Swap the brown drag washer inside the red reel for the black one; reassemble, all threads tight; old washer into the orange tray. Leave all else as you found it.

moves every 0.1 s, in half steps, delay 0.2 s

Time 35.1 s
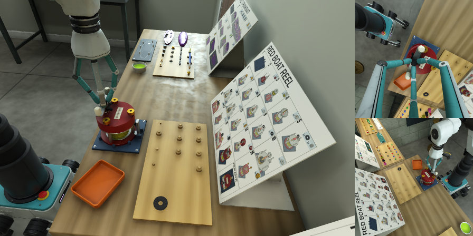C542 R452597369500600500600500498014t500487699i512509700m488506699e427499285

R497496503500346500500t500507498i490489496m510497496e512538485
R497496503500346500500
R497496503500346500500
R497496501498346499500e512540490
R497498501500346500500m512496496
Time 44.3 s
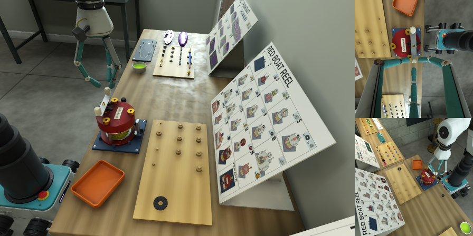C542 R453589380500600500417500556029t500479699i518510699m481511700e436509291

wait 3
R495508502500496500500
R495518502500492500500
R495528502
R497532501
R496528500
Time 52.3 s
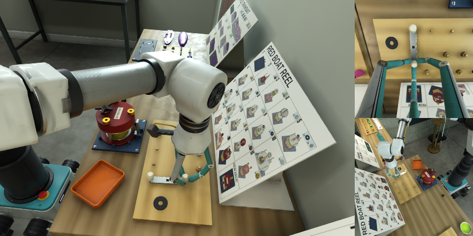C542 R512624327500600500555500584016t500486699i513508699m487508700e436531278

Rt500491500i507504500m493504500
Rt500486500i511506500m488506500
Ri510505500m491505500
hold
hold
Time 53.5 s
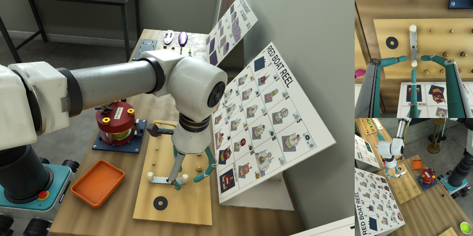C542 R512623327500600500554500584045t500471699i525515700m475514699e436530278

R490390509500532500500
R476372519500542500500e483438500
R452372537500548500500
R423388556500550500500
R397422572499552502500e468438490
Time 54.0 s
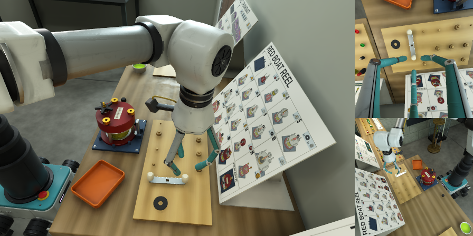C542 R511606328500600500566500575045t500471699i525515700m475514699e434522278

R382454584499552502500e472446494
R373478591499552502500e478454500
R370490594499552502500e482462502
R368496593500552500500e486462510
R371498592502552501500e489460517
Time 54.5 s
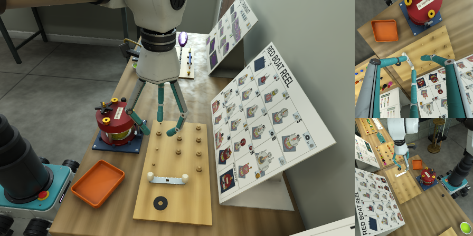C542 R489590344501600500590499543045t500471699i525515700m475514699e427507276

R371500592501552503500e493460525
R373500591501552503500e495456535
R391508578501546503500e499464536
R420516559502536501500
R450518535502522501500
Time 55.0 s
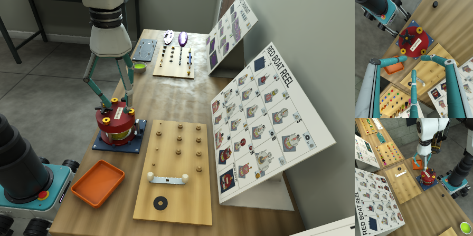C542 R465590361501600499599499510045t500471699i525515700m475514699e425499281

R475512516502512501500
hold
R497500503
hold
hold
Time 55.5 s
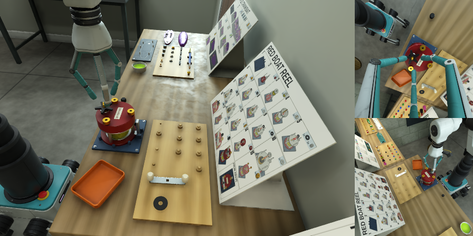C542 R454593369501600500600499493045t500471699i525515700m475514699e425495285

hold
hold
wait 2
R497502501500512500500
R497506501500524500500
R498512499500540500500
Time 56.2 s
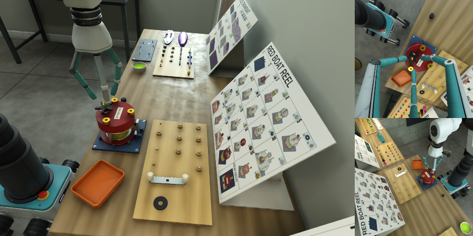C542 R454594369500600500600500492045t500471699i525515700m475514699e426496285

R498516499500546500500
R498526499500536500500
R498532499e507506505
R497532501
R497524503500502500500
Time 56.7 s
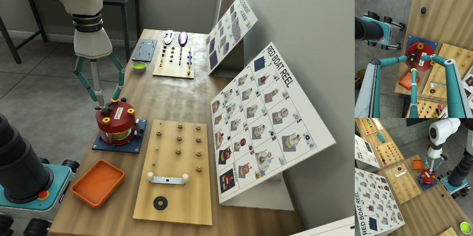C542 R454597368500600500595500468045t500471699i525515700m475514699e426495286

R497516501
R499510502
hold
hold
hold
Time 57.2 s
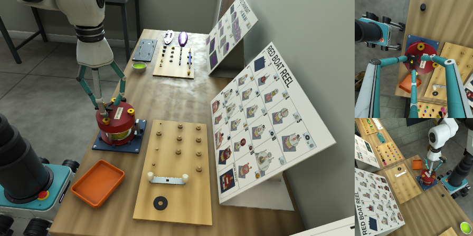C542 R454602368500600500594500466045t500471699i525515700m475514699e427497287

Rt500502500i497499500m502499500
Rt500505500i496498500m504497500
Ri496498500
Rt500505500i496497500m504498500
Rt500499500i496497500m504498500
Ri496497500m504498500
Ri496498500m504498500
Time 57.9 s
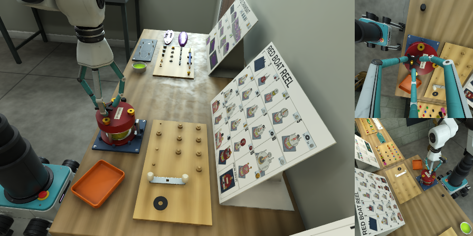C542 R454602368500600500594500466036t500475700i521512699m479512699e427497287

Ri496498500m504498500
Ri496498500m504498500
Ri496498500m504498500
Ri496498500m504498500
Ri496498500m504497500
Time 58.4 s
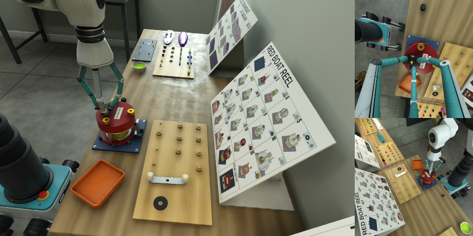C542 R454602368500600500594500466026t500473700i514508699m486508699e427497287

Ri496498500m504497500
Ri500500499m504497500
Rm504497500
Rm505497500
Rt500504499i494497499m505497498
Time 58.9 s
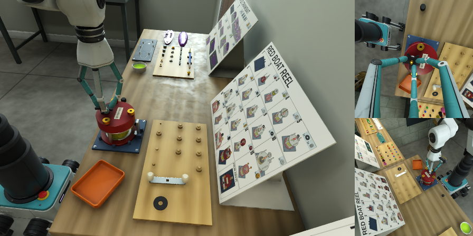C542 R454602368500600500594500466020t500473700i512507699m492505701e427497287

Rt500509498i488494497m509494495
R497498503500492500500m509493495
R498498506500452500500m510493495
R497498507500406500500t500506498e512530490
R496498509500370500500t500507498i490493495m513493494e515536489
R496498509498354499500t500507498i489492495m515492494e516538487
R494498510498350499500t500508498i487491494m516491493e516538487
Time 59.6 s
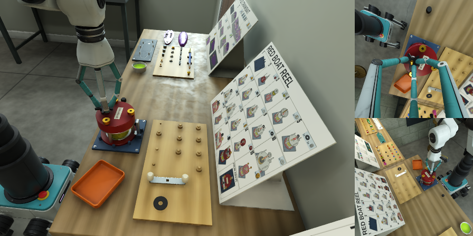C542 R454602369500600500600500497017t500476699i509506699m492505700e429500286

R490498509500350500500e514538486
R489498506500350500500m514491494e512536490
R488498504500350500500e509534486
R488498504498350499500
R487498501498350499500
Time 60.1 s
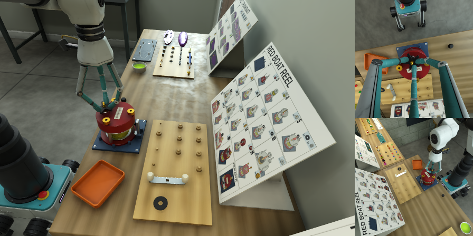C542 R453602371500600500550500586016t500477698i509506699m492505700e432507284

R487498499498350499500e508538484
R489498496499350502500i487492495m515492494e506534485
R490498494499350502500e504532484
R490498492498350499500e504532484
R493498491498350499500m516493493e504528484
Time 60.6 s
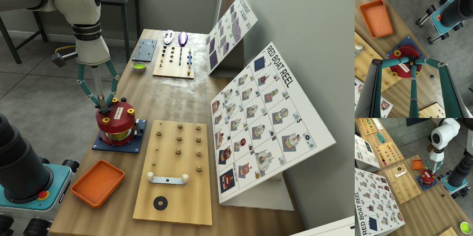C542 R451602371500600500447500585016t500477698i508506699m491505700e433514282

R495496492498350499500e503530482
R497498490500350500500e500530483
R499498491500350500500e500530483
R500498489500350500500i488493495m517494493e499530485
R501498492498350499500e501530485
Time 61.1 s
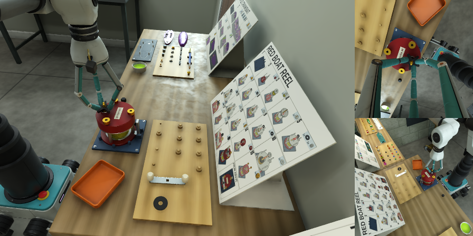C542 R450602369500600500400500504016t500477699i508506699m491505700e434519280

R505498493498352499500e503528493
R507498494500358500500e502528490
R503498497500398500500e500518494
hold
Rt499508498m517496494
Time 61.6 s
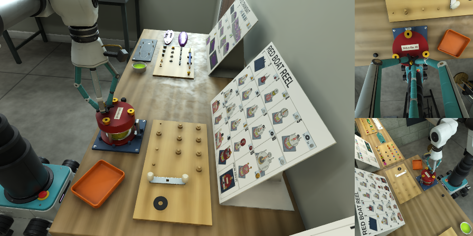C542 R451602367500600500456500410016t500476699i508505699m491504699e434525277

R497498501
hold
R497498501500500500500
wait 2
Rt500504499i493497497m509498497
R497496501t500499500i500500501m500500501
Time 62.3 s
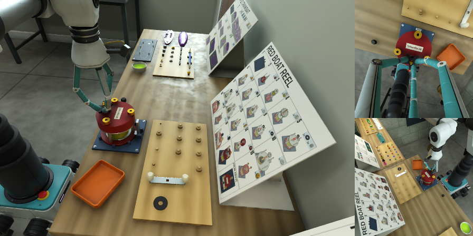C542 R452602367500600500471500404017t500475699i509505699m491504699e434525277

Ri501500500m499501500
Rt500499500i501501500m499501500
Rt500499500i501501499m499501499
Rt500498500i502502500m498502500
Rt500491500i511507500m489507500
Rt500488500i514508500m485509500
Rt500494500i511507500
Rt500501501
R499490502t500504501
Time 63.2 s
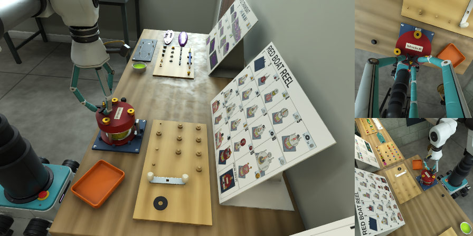C542 R452602367500600500470500405047t500462699i522513699m477513700e434525277

R499480502t500504500
R501474503500524500500t500504500
R500480504500570500500t500504500
R502490505498612499500t500503500e496476500
R504496506498634499500e496474505
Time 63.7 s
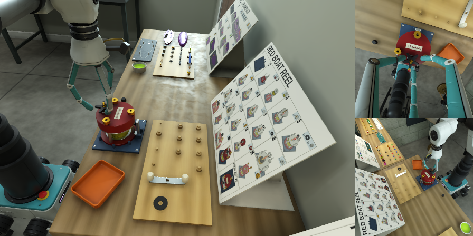C542 R452599367500600500468500405048t500468700i525515699m474515700e434524277

R505498504500642500500
R505496504500644500500e493474502
R503498503500646500500
R505498504500646500500e493468508
R503498503500646500500
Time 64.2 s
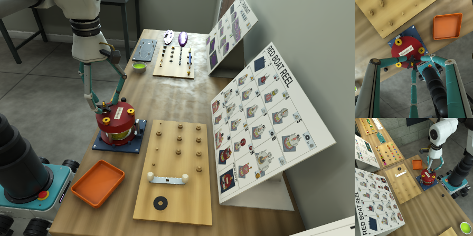C542 R453598367500600500406500466046t500470700i525515699m474515700e433519278

R501498503500644500500
R499498502500644500500e492474505
R499498504500644500500
R499498504498646499500e490468505
R499498504500646500500
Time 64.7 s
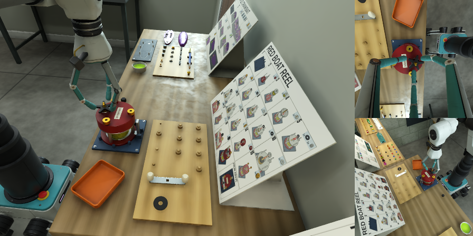C542 R454598367500600500424500565046t500470700i525515699m474515700e432513280

R497498501500646500500e488464510
R499498502500644500500
R499498502500644500500
R499498502500644500500e488468510
R497498501500646500500
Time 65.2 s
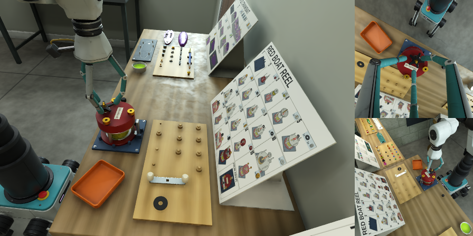C542 R454598368500600500528500596046t500470700i525515699m474515700e429504282

R497496501500646500500e482460513
R497496503500646500500
R497498501500644500500e481458516
R499498502500644500500
R499498502500644500500e479454522
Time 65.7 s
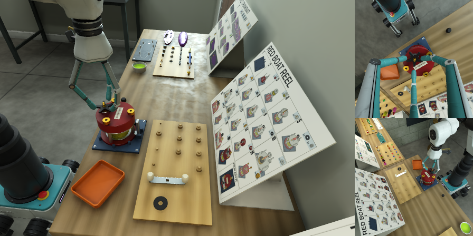C542 R454598368500600500597500524046t500470700i525515699m474515700e426496286

R499502502500620500500
R497508501500576500500
R497514503
R497518501
R497514501
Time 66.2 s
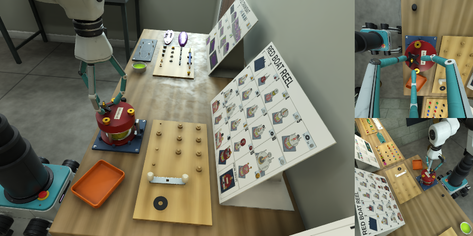C542 R454599368499600500583500444046t500470700i525515699m474515700e423489290

R499508502
hold
hold
hold
Rt500503500i498499500m503499500
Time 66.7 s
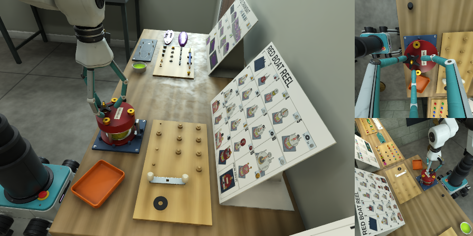C542 R454602368500600500582501442046t500470700i525515699m474515700e424490290

Rt500505500i496498500m504498500
Rt500505500m504497500
Rt500501500i497498500m504497500
R497498501t500499500i497498501m504498500
Ri497498501m504498500
Ri496497500m504498500
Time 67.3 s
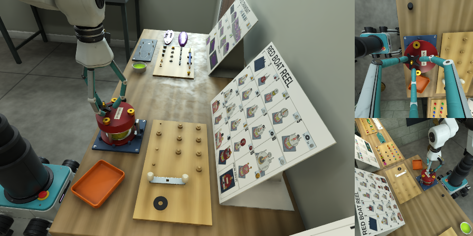C542 R454602368500600500582501442036t500473700i520512699m480511699e424490290

Ri495497500m504498500
Ri495497500m504498500
Ri495497500m504498500
Ri495497500m504497500
Ri495497500m504497500
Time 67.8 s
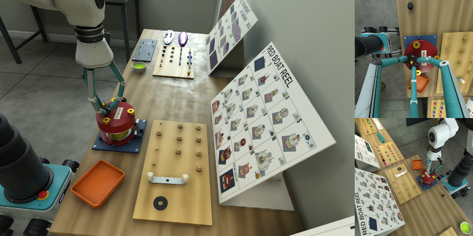C542 R454602368500600500582501442026t500473700i513508700m487508699e424490290

Ri495497500m504497500
Ri499500499m504497500
Rm505497500
Rm505497500
Rt500504499i493496498m504497498
Rt500509498i487493496m509494496
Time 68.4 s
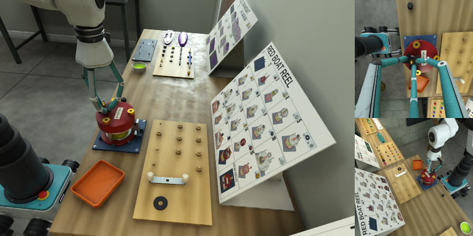C542 R454602367500600500582501442020t500473700i512506700m492505701e424490290

R499498504498492499500m509494495
R498498506498454499500m510494495
R499498508500410500500t500508498i487493495m512493494e515530484
R499498508500374500500t500509497i487492494m514492493e519540479
R498498510500360500500t500509497i485491494m516491493e520544480
R496498509500356500500e520544482
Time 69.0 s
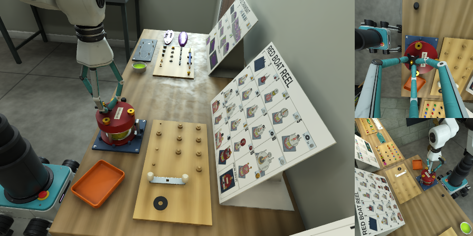C542 R454602368500600500595500469017t500476699i509506700m492505700e426494289

R495498509500354500500i485492494m514492494e518544481
R493496508500354500500e517544483
R491496507500354500500e515542482
R489498506500354500500e514538486
R488498504500354500500e512538485
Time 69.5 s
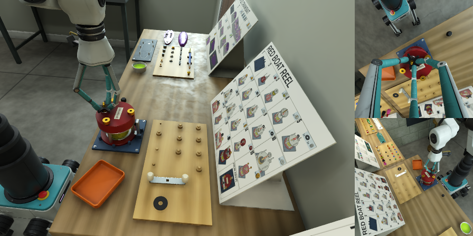C542 R454602370500600500575500566016t500477698i509506700m492505699e430502286

R489498502498354499500e511536487
R487498499498354499500e511536489
R488498498498356499500t500507499i486491494m516492494e509534488
R489498496500356500500e506536483
R490498494500356500500e505534482
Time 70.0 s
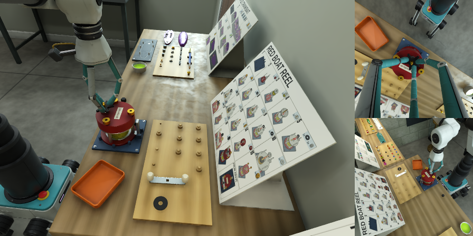C542 R452602371500600500480500598016t500477698i508506699m491505700e432509283

R492498493500354500500e505536482
R493498491498354499500m518493493e504532484
R495498492498354499500e504534484
R497498490498354499500e501530487
R499498491500354500500e500528483
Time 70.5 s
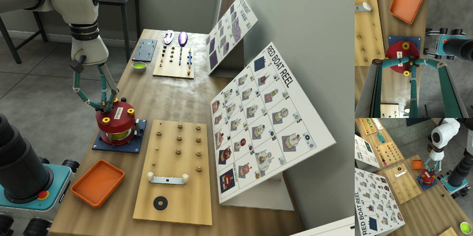C542 R451602370500600500409500541016t500477699i508506699m490505700e433514281

R502498490500354500500
R503498493500356500500
R505498493498356499500i487493495m519495493e502528488
R506498496498364499500e503524493
R503498497498400499500
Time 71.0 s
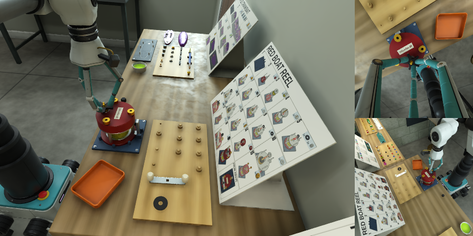C542 R451602368500600500425500434016t500476699i508505699m491504700e434521278

hold
hold
R498498499500496500500
hold
hold
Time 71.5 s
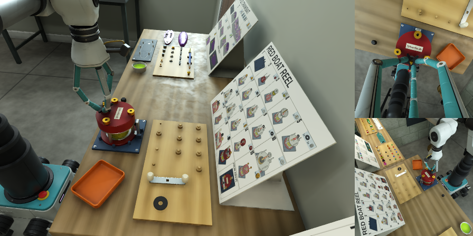C542 R452601367500600500470500404016t500476699i508505700m492505700e434523277

Rt500504499i493497497m509498496
R497496501t500501500i500501500m500501500
Rt500499500i501501500m499501500
Rt500499500i501501500m499501500
Rt500498500i501501500m499501500
Rt500498500i502501500m498501500
Rt500491500i510506500m490506500
Rt500489500i515509500m485509500
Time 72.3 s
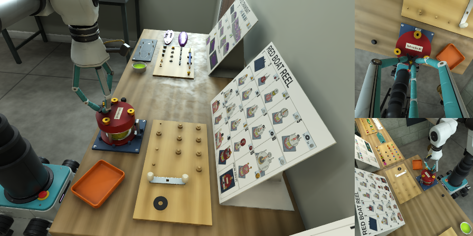C542 R452601367500600500470500405022t500472699i511506700m489506700e434523277

Rt500494500
Rt500501500
R499492502t500504500
R499480502t500504500
R501476503500524500500t500504500
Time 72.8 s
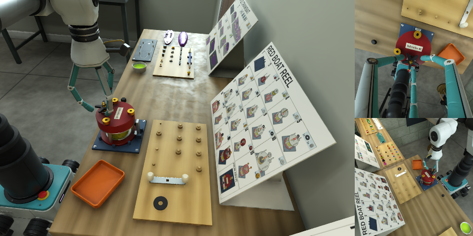C542 R452601367500600500470500405050t500464700i526515700m474515700e434523277

R500480504500570500500t500504500e494478500
R502490505500612500500e494476500
R504496506500634500500e494470504
R505496504500642500500
R505498504500644500500
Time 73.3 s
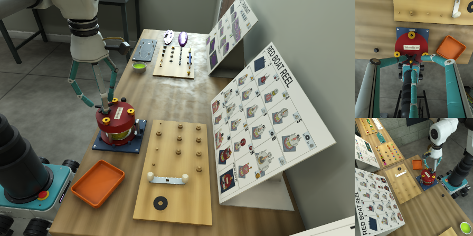C542 R452598367500600500443500418047t500470700i526515700m474515700e433520278

R505498504500646500500e493474506
R505498504500646500500
R503498503498646499500
R500498504500644500500e491470507
R499498504500644500500
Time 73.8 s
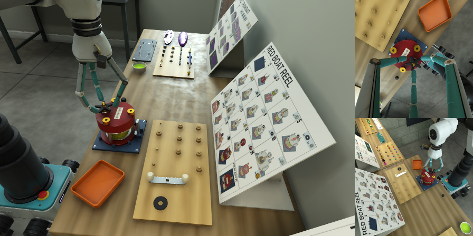C542 R454598367500600500402500518047t500470700i526515700m474515700e432513280

R499498502500644500500
R497496501500646500500e489470506
R499498502500646500500
R499498502500646500500e486462510
R497498503500644500500
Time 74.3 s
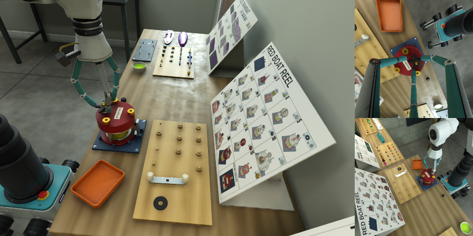C542 R454598368500600500456500590047t500470700i526515700m474515700e430508281

R497498501500644500500e484460513
R499498504500644500500
R499498502500646500500e484460515
R499498502500646500500
R497498501500644500500e480458518
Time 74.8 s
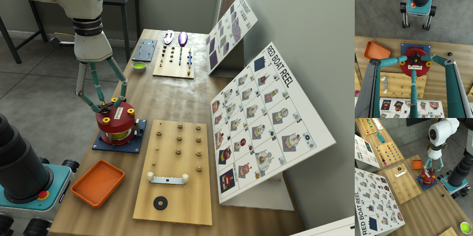C542 R454598368500600500556500583047t500470700i526515700m474515700e427499284

R497498503500644500500
R497496501500644500500e478456524
R499496502500646500500
R499500502500620500500
R497510501500576500500
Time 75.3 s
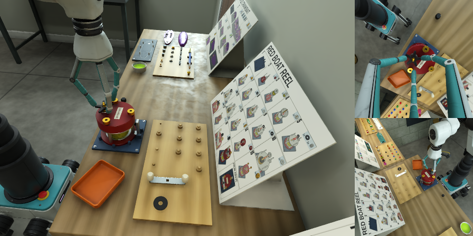C542 R454598368500600500600500493047t500470700i526515700m474515700e424490289

R497516501
R497518501e503500508
R497514501e502500505
Re501500503
hold
